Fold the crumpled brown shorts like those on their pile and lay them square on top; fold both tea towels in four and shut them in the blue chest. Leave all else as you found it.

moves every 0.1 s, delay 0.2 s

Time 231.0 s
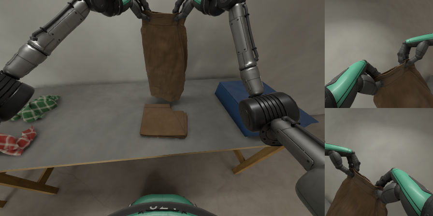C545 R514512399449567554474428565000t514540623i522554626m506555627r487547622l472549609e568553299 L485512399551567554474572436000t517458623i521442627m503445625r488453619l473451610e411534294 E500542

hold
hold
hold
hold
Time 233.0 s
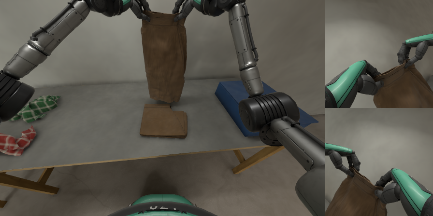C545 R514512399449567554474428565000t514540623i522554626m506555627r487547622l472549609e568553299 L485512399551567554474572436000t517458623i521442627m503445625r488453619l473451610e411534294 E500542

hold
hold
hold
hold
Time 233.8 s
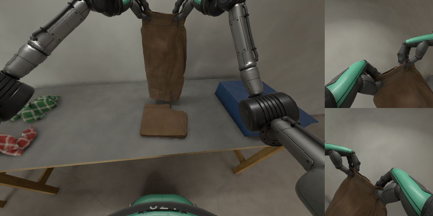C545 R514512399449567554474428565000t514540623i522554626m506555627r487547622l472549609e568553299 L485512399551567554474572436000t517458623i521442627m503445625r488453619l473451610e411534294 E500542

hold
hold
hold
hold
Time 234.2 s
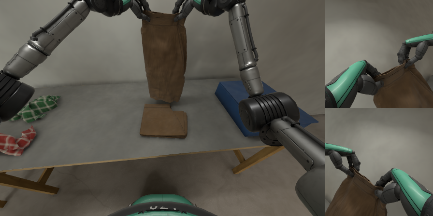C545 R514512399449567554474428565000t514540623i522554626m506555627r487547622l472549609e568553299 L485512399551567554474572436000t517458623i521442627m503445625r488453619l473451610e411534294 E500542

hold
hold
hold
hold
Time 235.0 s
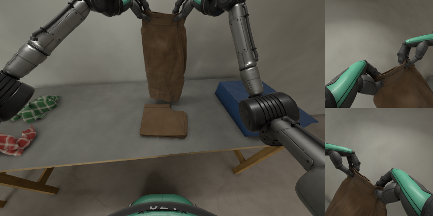C545 R514512399449567554474428565000t514540623i522554626m506555627r487547622l472549609e568553299 L485512399551567554474572436000t517458623i521442627m503445625r488453619l473451610e411534294 E500542

hold
R502502494 L501502495
R503505489499500500500 L503505490499500500500
R505509483498500500500 L504510483498500500500
R506511479497500500500 L504512479497500500500
R505514476497500500500 L504514476496500500500
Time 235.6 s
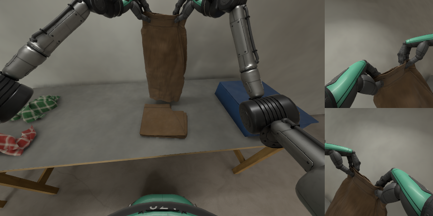C545 R514514397449567553474429565000t514540623i522554626m506555627r487547622l472549609e570556297 L486514397551567553474571435000t517458623i521442627m503444625r488453619l473451610e409535293 E500542

R504514476497500500500 L503513476496500500500
R503514476496500500500 L502514476496500500500
R502514476495499500500 L501514477496501500500
R500514477495499500500 L500515477496501500500
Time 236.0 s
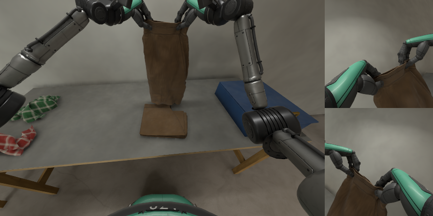C545 R516520388449569551475431568000t514540623i522554626m506555627r487547622l472549609e575564293 L488520387551570550474568431000t517458623i521442627m503445625r488453619l473451610e403539289 E500542

R499514477496500500500 L498514477496500500500
R499514477496500499500 L498514476495500500500
R498514476495499499500 L498514476495500500500e486501488
R498514476495499500500 L498515476495501500500
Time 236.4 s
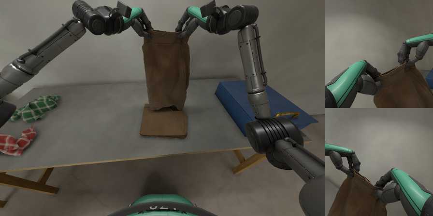C545 R516526378449572546475436572000t514540623i522554626m506555627r487547622l472549609e578570288 L487526378551572546474564428000t517458623i521442627m503445625r488453619l473451610e398542285 E500542

R498514477494500500500 L497514477495501500500
R497514477494500500500 L496514477494500500500
R496514477494500500500 L496514477494500500500
R496515478494499500500 L495515478494500500500
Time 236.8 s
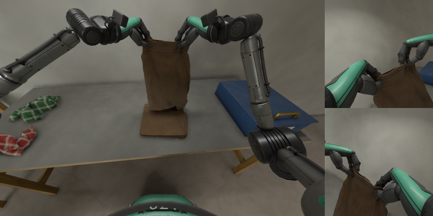C545 R515532369449576541475441577000t514540623i522554626m506555627r487547622l472549609e580575284 L487532369552575541474559424000t517458623i521442627m503445625r488453619l473451610e393543280 E500542

R496516478494499500500 L495516478493501500500
R496517479493500500500 L496516479493501500500
R496518480493500500500 L496517480494500500500
R496519482493500500500 L495519481494500500500
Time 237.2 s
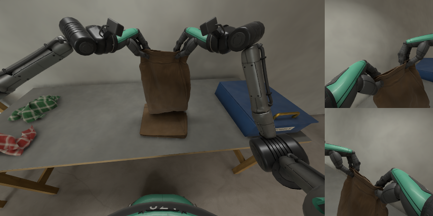C545 R513539359448578535474447581000t514540623i522554626m506555627r487547622l472549609e582579280 L485539359552579534474552419000t517458623i521442627m503445625r488453619l473451610e388544275 E500542

R495519482494499500500 L495519482493500501500
R495519482493499500500 L495519482493501501500
R496520482493500500500 L495520482493500500500
R496521483492500500500 L495521482493500500500
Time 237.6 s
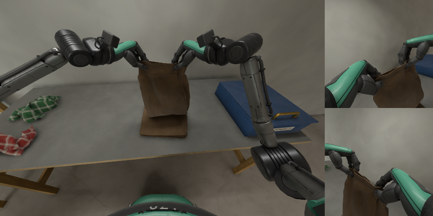C545 R512547352448581527474455585000t514540623i522554626m506555627r487547622l472549609e583583276 L483547352551582527474545414000t517458623i521442627m503445625r488453619l473451610e385545270 E500542

R495521483492500500500 L495520483492500500500
R496520483492499499500 L495520484492501500500
R496520484492499499500 L496520484492501500500
R496521484492500500500 L496521484492500500500
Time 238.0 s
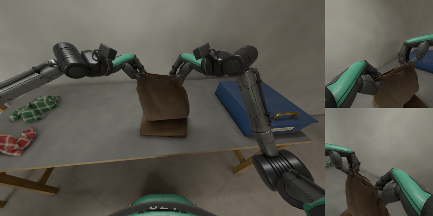C545 R510556344448584519475464590000t514540623i522554626m506555627r487547622l472549609e583587271 L481556344551584518474536410000t517458623i521443627m503445625r488453619l473451610e382545265 E500542

R496521484493500500500 L496521483493500500500
R497521483494500500500 L496521483493500500500
R497521483494500500500 L496521483493500500500e494496489
R497522483493500500500 L496522484493500500500
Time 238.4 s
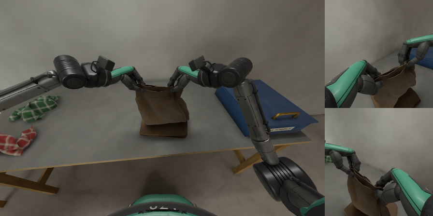C545 R508565338449585510474474593000t514540623i522554626m506555627r487547622l472549609e584590266 L480564337552585510474526407000t517458623i521443627m503445625r488453619l473451610e379545260 E500542

R497521484493499500500 L496521484494500500500
R497517487495499500500 L497517487495500500500
R498512491497500500500 L498512490496500500500
R499506495498500500500 L499506495
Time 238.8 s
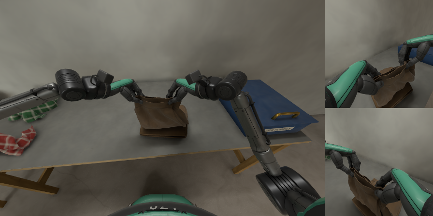C545 R507573331449586502474482595000t514540623i522554626m506555627r487547622l472549609e585593261 L478573331552586502474518405000t517458623i521443627m503445625r488453619l473451610e377545256 E500542

R500502498
hold
hold
hold
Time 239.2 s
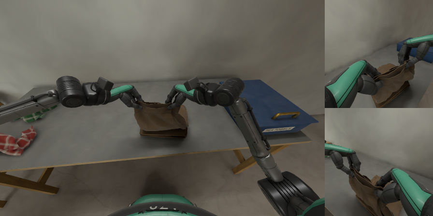C545 R506576329449586500474484595000t514540623i522554626m506555627r487547622l472549609e585593259 L478576329552586500474516405000t517458623i521443627m503445625r488453619l473451610e377545255 E500542

hold
R501499500
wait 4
R500496498499500500500 L499495498
R500491497 L498491497499500500500
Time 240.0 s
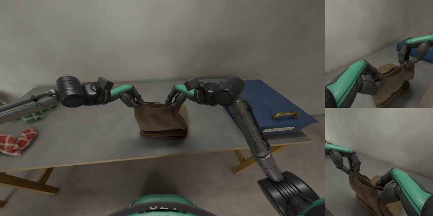C545 R506576329449586500474484595000t514540623i522554626m506555627r487547622l472549609e585593259 L478576329552586500474516405000t517458623i521443627m503445625r488453619l473451610e377545255 E500542

R499484496498500500500 L498485496498500500500
R498481496497500500500 L497481496497501500500
R497479497497500500500 L497478497497501500500
R497478498497500500500 L497477498497500500500
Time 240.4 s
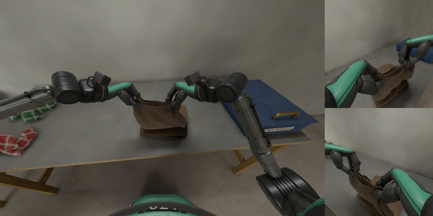C545 R506570327449586498474487596000t514540623i522554626m506555627r487547622l472549609e584592264 L477571328552586498474513404000t517458623i521443627m503445625r488453619l473451610e377543255 E500542

R498478499497500500500 L497477499497500500500
R498478499 L497477499497500500500
R499478500498500500500 L498478500
R499478500 L498479500498500500500
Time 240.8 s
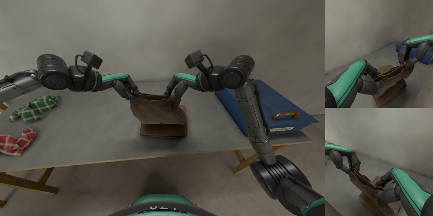C545 R505562327449586495474490596000t514540623i522554626m506555627r487547622l472549609e581588271 L476562327552586494474509404000t517458623i521443627m503445625r488453619l473451610e377541256 E500542

R499482500498500501500 L499482500
R499487500 L499486500499500500500
R500492500 L499492500
hold
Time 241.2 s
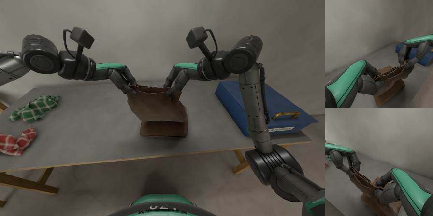C545 R504555327448585493474493596000t514540623i522554626m506555627r487547622l472549609e579584277 L476555327551586493474508404000t517458623i521443627m503445625r488453619l473451610e378540258 E500542

hold
hold
hold
hold
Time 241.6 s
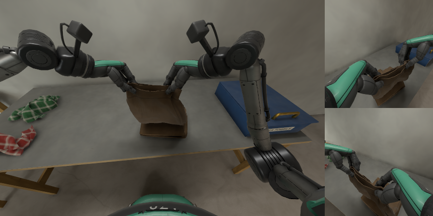C545 R504554327448585493474493596000t514540623i522554626m506555627r487547622l472549609e578583278 L476554327551585493474507404000t517458623i521443627m503445625r488453619l473451610e378540258 E500542

hold
hold
hold
hold
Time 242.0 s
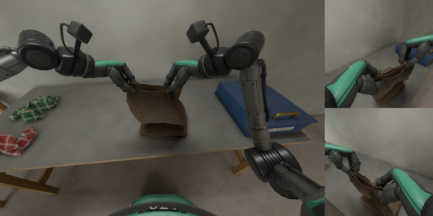C545 R504554327448585493474493596000t514540623i522554626m506555627r487547622l472549609e578583278 L476554327551585493474507404000t517458623i521443627m503445625r488453619l473451610e378540258 E500542

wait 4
R500495499 L499495499499500500500
R499492498499500500500 L499492498
R499495498 L498495498
R499502498 L499502498
R500511498501500500500 L499512498
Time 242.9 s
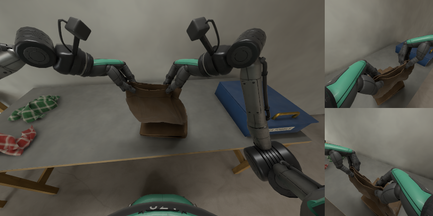C545 R504552327448585492474493596000t514540623i522554626m506555627r487547622l472549609e578582279 L475552326551585492474507404000t517458623i521443627m503445625r488453619l473451610e378539258 E500542

R500518498 L500518499501500500500
R501521499501500500500 L500521499502500500500
R501522499501499500500 L500521499
R500521500502500500500 L499522500501500500500
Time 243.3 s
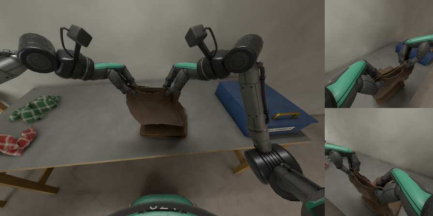C545 R504558326449585493475492596000t514540623i522554626m506555627r487547622l472549609e579586274 L475558326551586493474507404000t517458623i521443627m503445625r488453619l473451610e377540256 E500542

R500521500502500500500 L499522500502500500500
R500521500 L500522500
R501521501501500500500 L500521501501500500500
R501521502502500500500 L500521502501500500500
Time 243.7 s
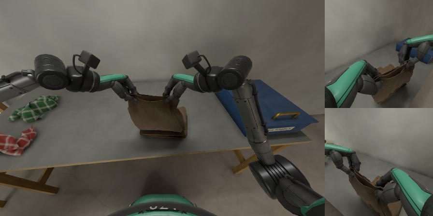C545 R504567326449586495474490596000t514540623i522554626m506555627r487547622l472549609e582590267 L475567326551586495474510404000t517458623i521443627m503445625r488453619l473451610e376542254 E500542

R501521502 L500521502502500500500
R500517501501500500500 L499517501
R500512501501500500500 L499512501501500500500
R500506500
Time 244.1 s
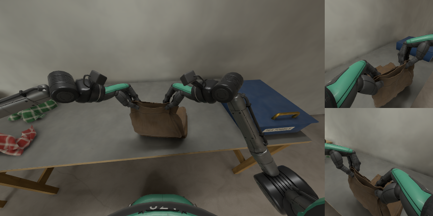C545 R504575327449586496474489596000t514540623i522554626m506555627r487547622l472549609e584593261 L475575327551586496474512404000t517458623i521443627m503445625r488453619l473451610e376544253 E500542

L500502500
hold
hold
hold
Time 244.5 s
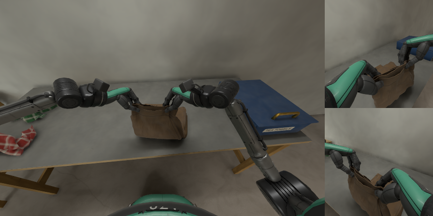C545 R504578327449586497474488596000t514540623i522554626m506555627r487547622l472549609e584594260 L475578327551586497474512404000t517458623i521443627m503445625r488453619l473451610e376544253 E500542

hold
B502500500
B509500500
B519500500
B528500500
B533500500
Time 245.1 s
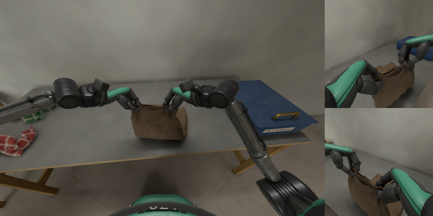C545 R504577328449586498474487596000t514540623i522554626m506555627r487547622l472549609e584594261 L475577328551586497474513404000t517458623i521443627m503445625r488453619l473451610e376545255 E500542

B534500500
B529500500
B520500500
hold
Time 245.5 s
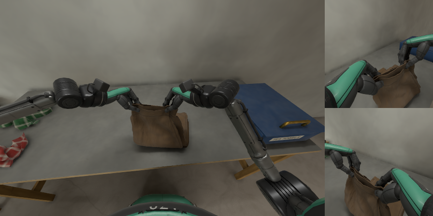C545 R504578327449586497474488596000t514540623i522554626m506555627r487547622l472549609e584593258 L475578327551586496474512404000t517458623i521443627m503445625r488453619l473451610e376544252 E500542

hold
hold
B501500500
hold
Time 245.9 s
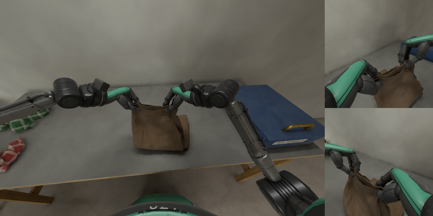C545 R504578327449586497474488596000t514540623i522554626m506555627r487547622l472549609e584594260 L475578327551586497474512404000t517458623i521443627m503445625r488453619l473451610e376544254 E500542

hold
hold
hold
hold
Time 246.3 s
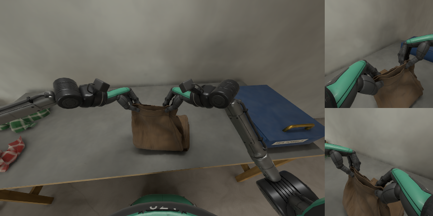C545 R504578327449586497474488596000t514540623i522554626m506555627r487547622l472549609e584593259 L475578327551586497474512404000t517458623i521443627m503445625r488453619l473451610e376544252 E500542

hold
hold
R500502506499500500500 L500502506499500500500
R501504511 L500504511
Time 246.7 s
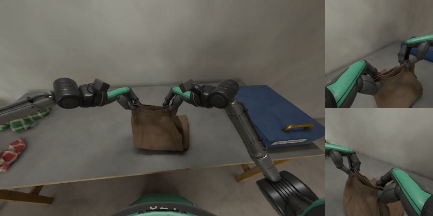C545 R504578327449586497474488596000t514540623i522554626m506555627r487547622l472549609e584594260 L475578327551586497474512404000t517458623i521443627m503445625r488453619l473451610e376544253 E500542

R501506517498500500500 L501506517498500500500
R501509522497500500500 L501508521498500500500
R501511524497500500500 L501510524497500500500
R501511524498500500500 L500512525497500500500
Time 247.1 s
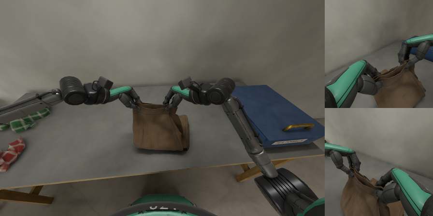C545 R504580333449586495474490596000t514540623i522554626m506555627r487547622l472549609e583593263 L475580333551586495474510404000t517458623i521443627m503445625r488453619l473451610e379547258 E500542

R501512523498500501500 L500512523
R501513523497500501500 L500513522498500500500
R501514522496500500500 L500514521497500500500
R501514522496500500500 L500515522496500500500
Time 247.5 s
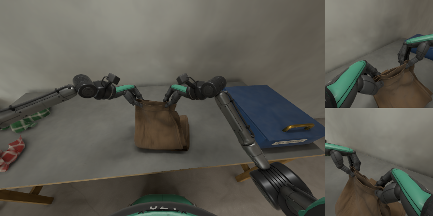C545 R504585343448585491474494596000t514540623i522554626m506555627r487547622l472549609e580592266 L476585343551585491474506404000t517458623i521443627m503445625r488453619l473451610e383551264 E500542

R500515521496501500500 L499516522496500500500
R500516521496501500500 L499516521496500500500
R501518520496500500500 L499517519496499500500
R501518519497500500500 L500518519496499500500
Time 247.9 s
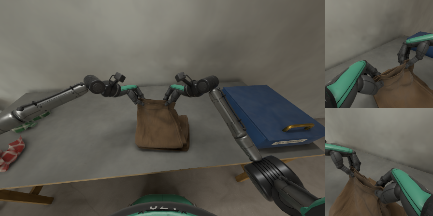C545 R504592351448585486474500597000t514540623i522554626m506555627r487547622l472549609e577590270 L476592352551585486473500404000t517458623i521443627m503445625r488453619l473451610e388555270 E500542

R501518518496500500500 L500519518496500500500
R501518518496500500500 L500519518496500500500
R500520518496500500500 L499519517496500500500
R500520517496501500500 L499520517496500500500e514504512
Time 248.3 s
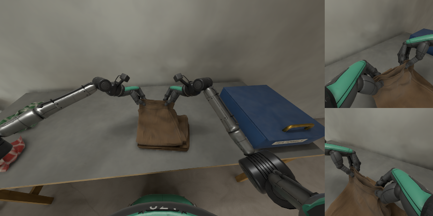C545 R504599359449584481474506596000t514540623i522554626m506555627r487547622l472549609e574588274 L476599359552584481473494404000t517458623i521443627m503445625r488453619l473451610e394559276 E500542

R500521516496501500500 L499521516496500500500
R500521515497500500500 L500521516497499500500
R501522515497500500500 L500522514496499500500
R500521514496500500500 L500522514496500501500
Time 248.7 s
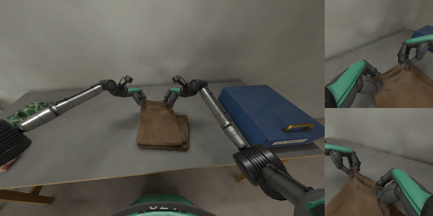C545 R504608365449582476474511596000t514540623i522554626m506555627r487547622l472549609e570586278 L476608366552582476473489404000t517458623i521443627m503445625r488453619l473451610e400561281 E500542

R500522513496500500500e493491511 L499522513496500501500
R500523512496500500500e496489512 L499523513497500500500
R501524511496501500500e494489511 L500524511497500500500
R501523511497501500500 L500523510497500500500
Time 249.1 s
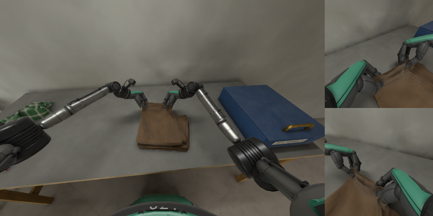C545 R504617371449581471474517595000t514540623i522554626m506555627r487547622l472549609e567582282 L475617371551581471474483405000t517458623i521443627m503445625r488453619l473451610e409564285 E500542

R500519509498500500500 L500518508497500500500
R500514505498500500500 L499514505
R500507502 L499507503499499500500
hold
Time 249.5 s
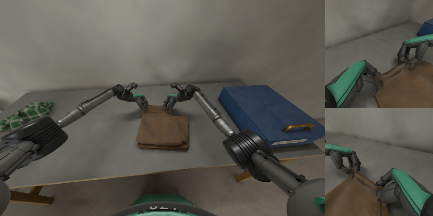C545 R504625374448580468474521594000t514540623i522554626m506555627r487547622l472549609e562579286 L476625374552579468473479406000t517458623i521443627m503445625r488453619l473451610e417566288 E500542

hold
R501499500
hold
Rt505524488i498484493m499492495r500506500l499505501 L500500500t502477488i498519492m501504497r500495501l499495500
Rt502502498i499502498m498505498r500513500l499514501 Lt499499498i499502497m501494499r499485502l498488501
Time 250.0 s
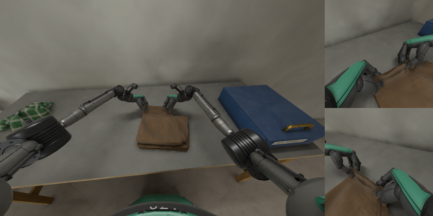C545 R504626375448580468474521594000t514540623i522554626m506555627r487547622l472549609e562579286 L476626375552579468474479406000t517458623i521443627m503445625r488453619l473451610e417567289 E500542

Rt501486501i499513499m498512499r499520500l500520500 Lt498515501i500491498m501487500r499481502l500481500
Rt502482502i500515499m499514499r501513500 Lt498519502i501487499m500487501r500486501l500484500
Rt501481502i500514499m500511500r501509500l501508499 Lt498520502i501487499m500490501r500490501l501491499
Rt500492501i500506500m500505500r501505500l501504500 Lt500509500i501494499m500496500l501494499
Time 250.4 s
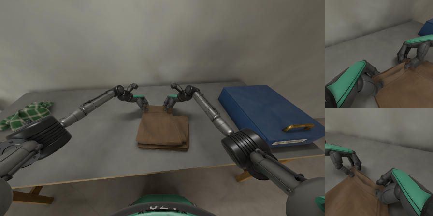C545 R504626375448580468474521594013t515535623i521562625m504563625r487562622l471565610e562579286 L475626375552579468474479406013t516465623i520438625m504436625r487437621l472436610e417567289 E500542

Rt500499500i500501500m500501500 Lt500501500i500500499
Ri500498500m500499500 Li500502500m500501500l500498500
R500500503502500500500i500498500 L500499502502501500500
R500500506504500500500t500501500 L500499506504500500500t500499500
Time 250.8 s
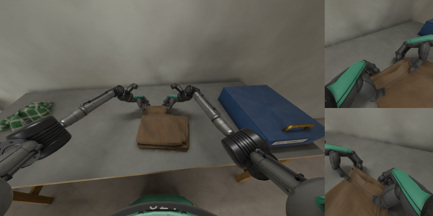C545 R504626375448579468474521594033t515523625i521571625m504570625r488569622l472571610e562579286 L475626375552579468474479406033t515477624i521430625m504430625r487431622l473428609e417567289 E500542

R500499511506500500500 L500499511506500500500
R500499514508500500500 L501500514508500500500
R500499515510500500500 L501499515510500500500
R500499514510500500500 L500500515510500500500
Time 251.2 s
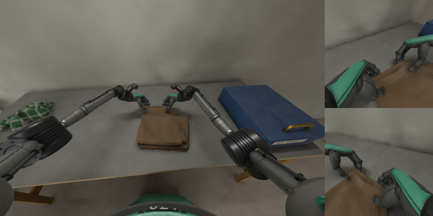C545 R504626378448581473474515595030t515524625i521569625m504569625r488569622l472571610e561578287 L475626378552581473474485405030t515476624i521431625m504431625r487431622l472428609e419567289 E500542

R500498514510500500500 L500498515510500500500
R500497515510500500500 L500497515510500500500
R500497515511500500500 L500496515511500500500
R500496515510501500500 L500496514510500500500
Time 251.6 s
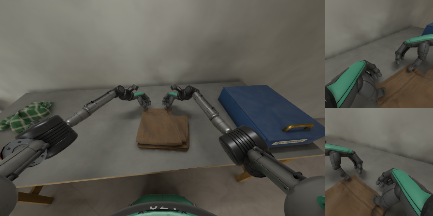C545 R504626384448584484474502596030t515524625i521569625m504569625r488569622l472571610e559577288 L476626385552584484473498404030t515476624i521431625m504431625r487431622l472428609e422568290 E500542

R500496512508501500500 L500496511508499500500
R500496508506500500500 L500497508506499500500
R500498504504500500500
L500499501
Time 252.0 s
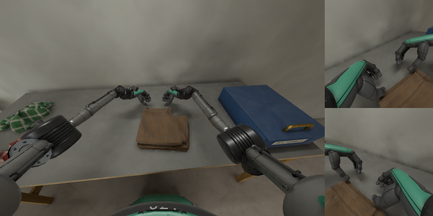C545 R504624390448585495474490596030t515524625i521569625m504569625r488569622l472571610e558576289 L475624390552586495474510404030t515476624i521431625m504431625r487431622l472428609e423569290 E500542

hold
hold
R503491498502501499500 L498491498502500502500
R506480496505503497500 L496480495503499503500
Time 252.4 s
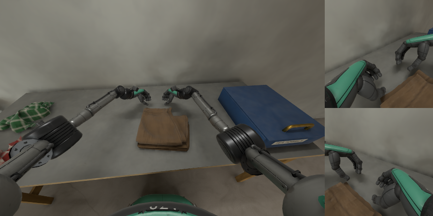C545 R504624391448586497474487596030t515524625i521569625m504569625r488569622l472571610e558576289 L476624391552586497474512404030t515476624i521431625m504431625r487431622l472428609e424569290 E500542

R510467491510506496500 L493468491504498505500e463486491
R512461486512507495500 L491462486504497506500
R514465482514508495500 L488463482505497507500
R515473480514508494500 L487468479505497507500
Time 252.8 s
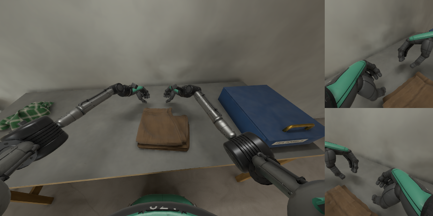C545 R508613389453588511480477595030t515524625i521569625m504569625r488569622l472571610e567583281 L473613388546589503476515404030t515476624i521431625m504431625r487431622l472428609e411564287 E500542

R516482476514508494500 L486475477505497507500
R518486473514508494500 L484478475505496507500
R519491468514509495500 L483480472505496507500
R519492464514509495500 L482480470505497507500
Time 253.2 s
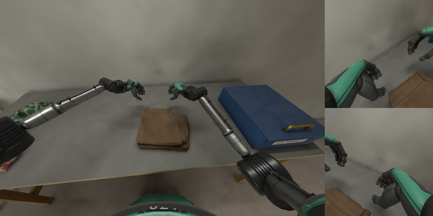C545 R515604380463587534488460591030t515524625i521569625m504569625r488569622l472571610e575592268 L466602379536593512479520404030t515476624i521431625m504431625r487431622l472428609e397558279 E500542

R520493459514508494500 L480483468504497507500
R520493457514508494500 L479485466504497507500
R520496455513508494500 L479486466504497507500
R519497455512508494500 L480488465504498507500
